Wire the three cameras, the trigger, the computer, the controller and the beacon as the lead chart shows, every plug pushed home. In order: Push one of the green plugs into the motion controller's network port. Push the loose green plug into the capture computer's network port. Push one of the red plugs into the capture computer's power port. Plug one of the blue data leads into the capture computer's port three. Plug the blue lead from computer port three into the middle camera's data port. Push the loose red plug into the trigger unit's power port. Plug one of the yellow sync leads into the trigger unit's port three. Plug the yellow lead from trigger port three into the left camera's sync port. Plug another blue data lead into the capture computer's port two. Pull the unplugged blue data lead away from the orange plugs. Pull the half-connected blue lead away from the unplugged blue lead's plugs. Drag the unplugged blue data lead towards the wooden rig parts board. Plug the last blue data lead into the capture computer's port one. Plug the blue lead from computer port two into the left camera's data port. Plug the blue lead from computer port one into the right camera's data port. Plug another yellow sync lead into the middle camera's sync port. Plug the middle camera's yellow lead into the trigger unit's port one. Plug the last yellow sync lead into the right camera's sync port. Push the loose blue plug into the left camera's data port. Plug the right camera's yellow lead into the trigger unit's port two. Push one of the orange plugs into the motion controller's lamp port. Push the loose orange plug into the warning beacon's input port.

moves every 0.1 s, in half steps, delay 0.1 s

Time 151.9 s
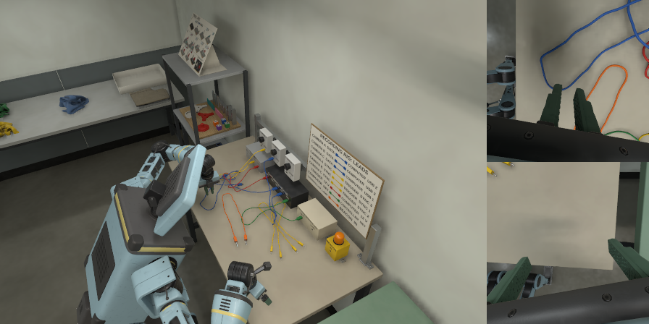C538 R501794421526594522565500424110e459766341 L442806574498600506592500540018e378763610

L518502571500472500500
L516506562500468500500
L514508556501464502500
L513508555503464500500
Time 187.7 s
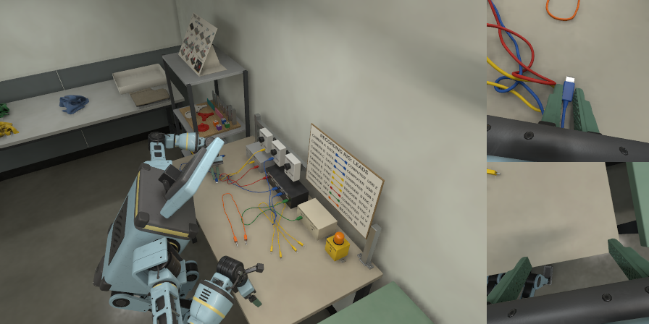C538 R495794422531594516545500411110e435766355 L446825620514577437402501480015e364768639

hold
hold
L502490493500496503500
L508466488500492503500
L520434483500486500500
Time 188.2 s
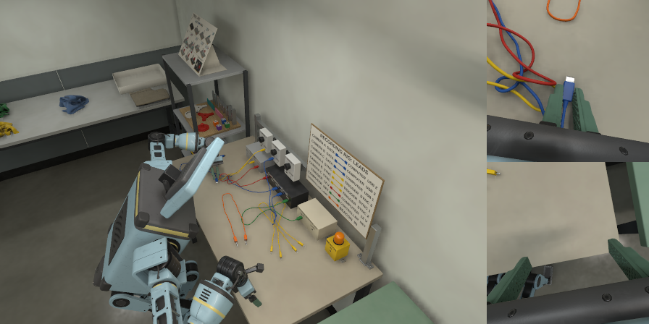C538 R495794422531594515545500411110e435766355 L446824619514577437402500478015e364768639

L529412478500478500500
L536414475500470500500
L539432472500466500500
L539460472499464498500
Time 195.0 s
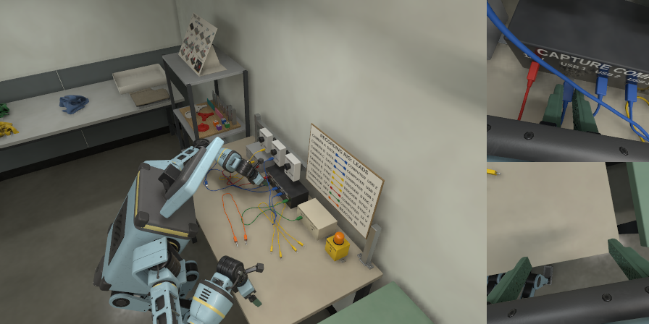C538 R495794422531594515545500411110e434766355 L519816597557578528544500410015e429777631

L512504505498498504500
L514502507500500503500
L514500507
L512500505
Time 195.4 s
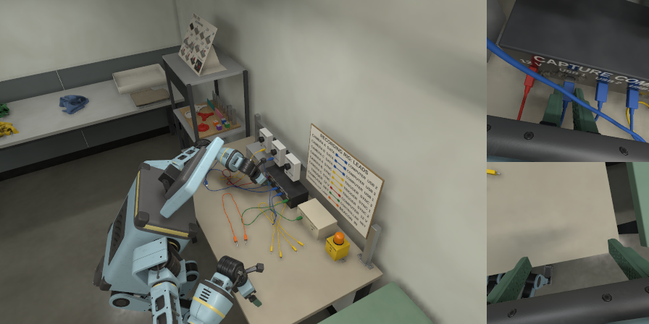C538 R495794422531594515545500411110e434766355 L522816599554580527545500410015e431777630

L510500505
hold
hold
hold
L511502507502500496500
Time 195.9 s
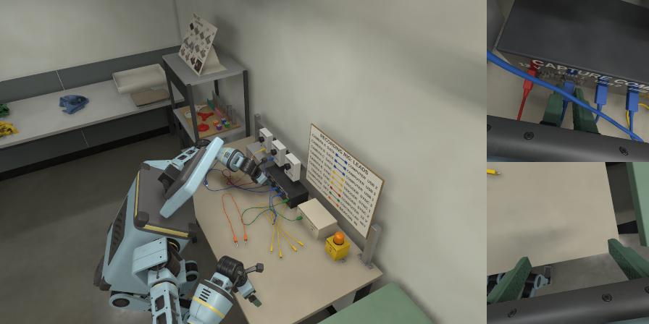C538 R495794422531594515545500411110e434766355 L523816599554580527545500410015e431777629

L518504509502500493500
L519504510502500493500
L519504510503500495500
L515504508
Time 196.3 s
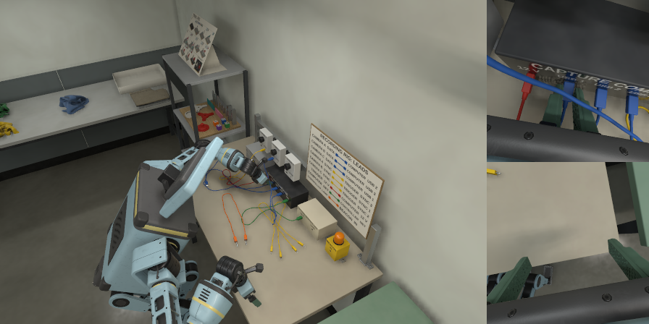C538 R494794422531594516545500411110e434766355 L524817599555579527544500410015e431777629

hold
hold
L510502505
L504500502500500497500
L500500500500500500500
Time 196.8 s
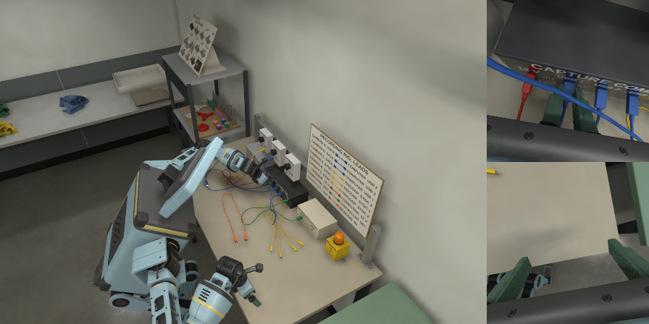C538 R494794422531594515545500411110e434766355 L524817599555579528544500410015e431777629

L499498498498500501500
hold
hold
L497498497500500500516
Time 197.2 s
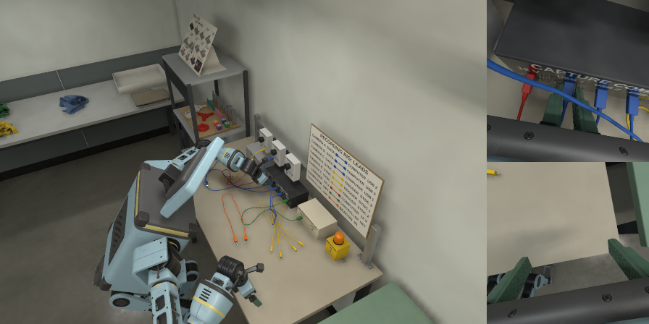C538 R495794422531594515545500411110e434766355 L524816599555579527544500410015e431777629

hold
hold
hold
hold
L492492496
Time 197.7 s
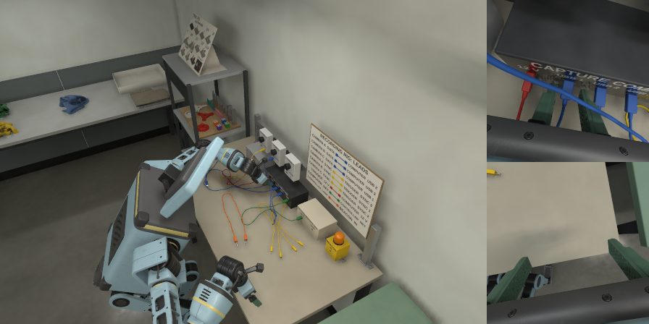C538 R495794422531594515545500411110e434766355 L524816599555579527544500410031e431777629

L482480491
L473468486
L469464485e489480509
L473472486
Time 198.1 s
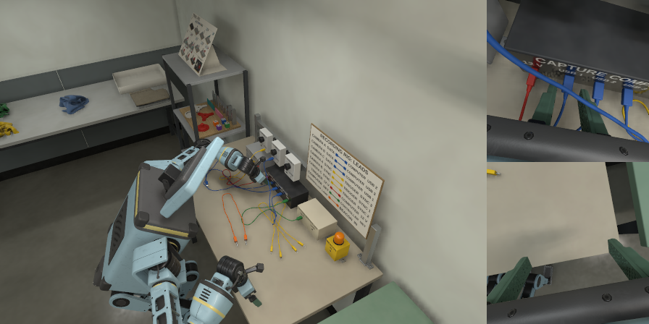C538 R495794422531594515545500411110e434766355 L519811597555579527544500410031e429774631

L484482490
L493492495
hold
hold
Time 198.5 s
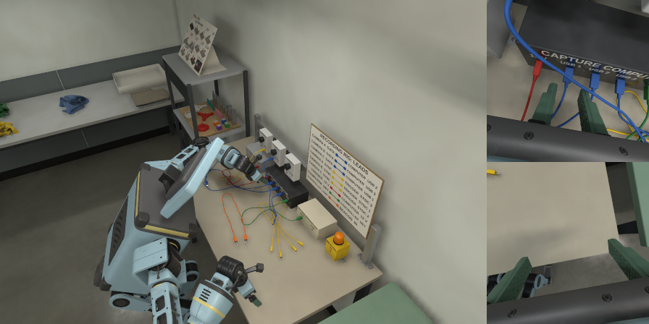C538 R495794422531594515545500411110e435766355 L516808595555579527544500410031e429773631

hold
L482498491
L460498481
L433496468
L415494459499502498500e469492516
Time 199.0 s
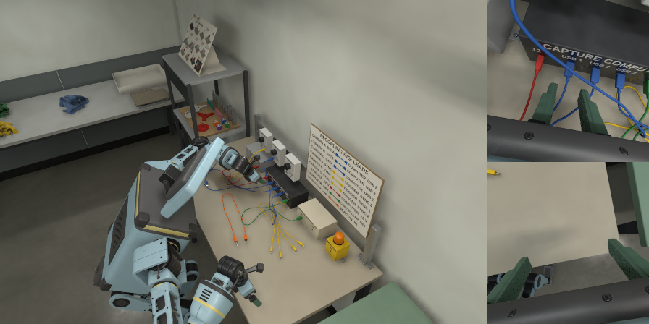C538 R495794422531594515545500411110e435766355 L510808593555579527544500410031e426773633

L405494462499510498500
L407496477500520500500
L424498497498530501500
L444500514498536501500
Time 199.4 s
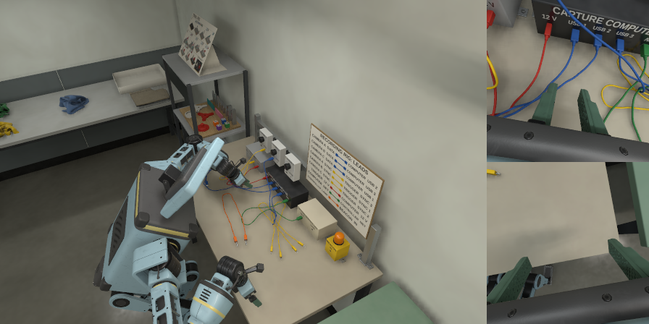C538 R495794422531594516545500411110e435766355 L491807586558578521535500406031e412772638

L457500523500538500500
L460500524499538498500
L460500524499538498500
L458500525500538500500
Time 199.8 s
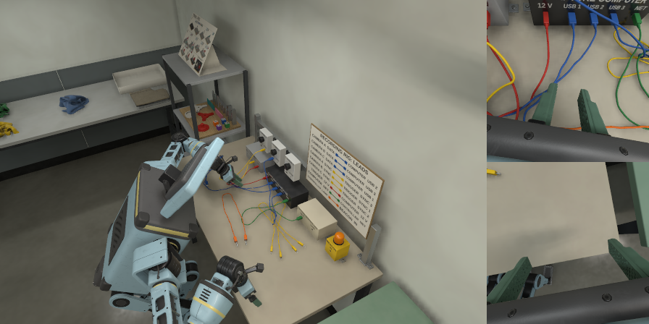C538 R495794422531594516545500411110e435766355 L482807590562578506511499401031e395770642

L460498526500538500500
L461498525499538498500
L458500525499538498500
L457500523500538500500
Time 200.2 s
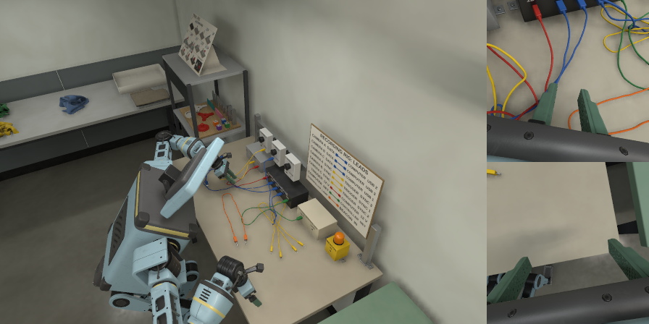C538 R495794422531594516545500411110e435766355 L473807596561578486480499402031e369767640

L457500523500538500500
L457500523500538500500e446500483
L455500525499538498500e453504482
L455500525499540498500
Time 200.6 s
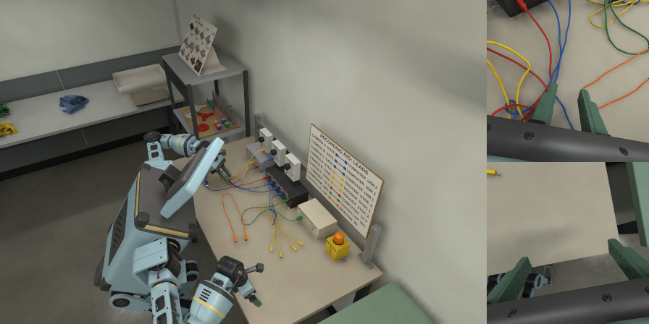C538 R495794422531594516545500411110e434766355 L463807601555578470454499411031e357766636

L455502525500540500500
L455502525500538500500
L455500525500538500500
L455500525500538500500
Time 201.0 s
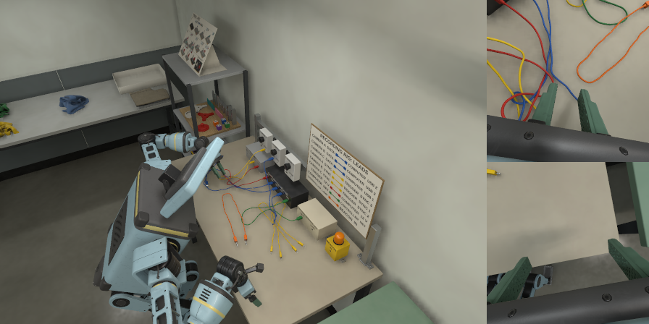C538 R495794422531594516545500411110e434766355 L454807607545577455431499428031e352766634

L454500526502538499500
L454500526500540500500
L454500526500540500500
L454504526500538500500
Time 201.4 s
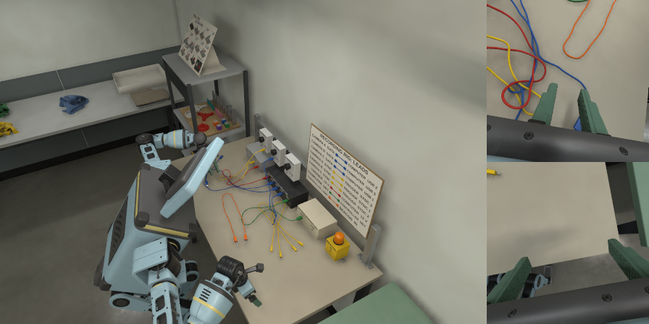C538 R495794422531594516545500411110e434766355 L444806613531577444413499451031e351766634

L446518530500534500500
L442530534500528500500e486508493
L454530529500518500500
L473520518500510500500
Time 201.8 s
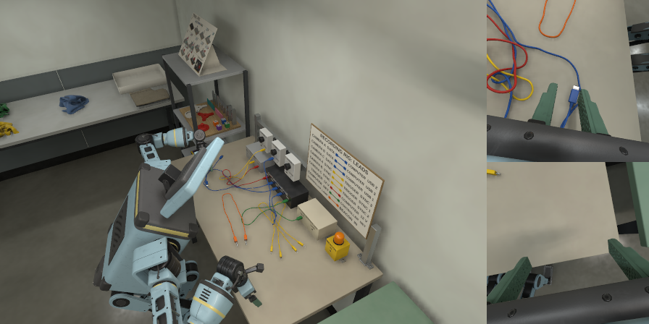C538 R495794422531594516545500411110e434766355 L433811619518577438404500472031e348767632

L488510508
L496504501
hold
hold
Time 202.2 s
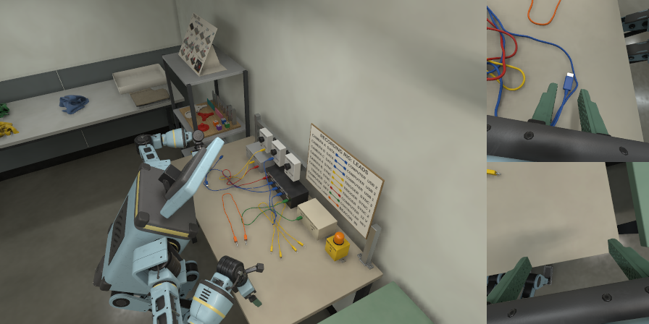C538 R495794422531594515545500411110e435766355 L430813621516577438403500475031e348767632

L502516490500502500500
L503532479500506500500
L502540475500506500500
L502536477500504500500
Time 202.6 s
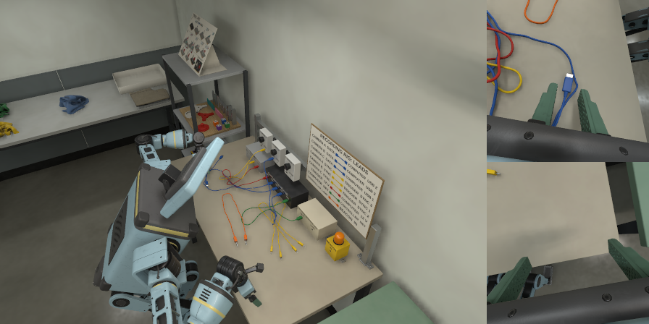C538 R495794422531594515545500411110e435766355 L431817618515576437403500477031e349767633

L501530483500504500500
L501524489
L501522492
L502518493
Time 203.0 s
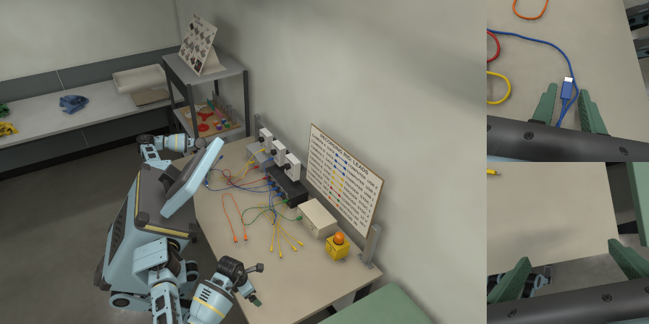C538 R495794422531594515545500411110e435766355 L431823615513576437402500479031e350767633

L502512496
hold
hold
L500502500501500502469
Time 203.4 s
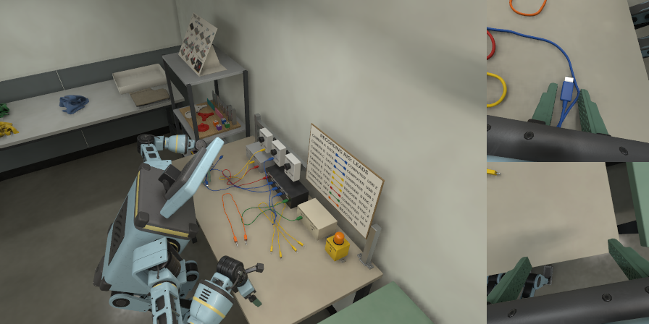C538 R495794422531594515545500411110e435766355 L431825614513576437402500479031e350767633

hold
hold
hold
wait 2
L507482502500494500500
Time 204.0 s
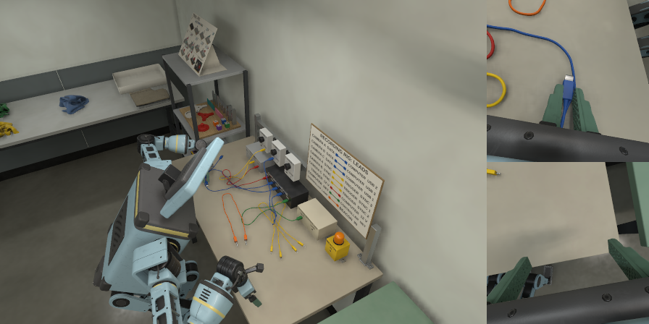C538 R495794422531594515545500411110e435766355 L431825614513577437402499479015e350767633

L514456504500488500500
L520426504500482497500
L525408508499476498500e486504493
L530412511500468500500
